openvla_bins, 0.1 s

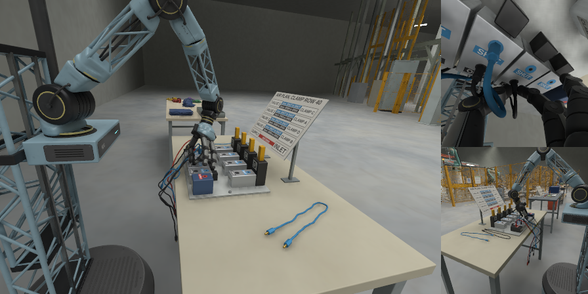R -122 56 944, -30 94 -13, 78 16 -61, 6, tips 0 -15 175, 30 95 177, 0 13 177, -30 95 176. Base. Camera 1309, 5 -94 -32

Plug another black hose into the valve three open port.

128 130 128 128 128 128 0 128 128 128 128 128 128 128 128 128 128 128 128 128 128 128
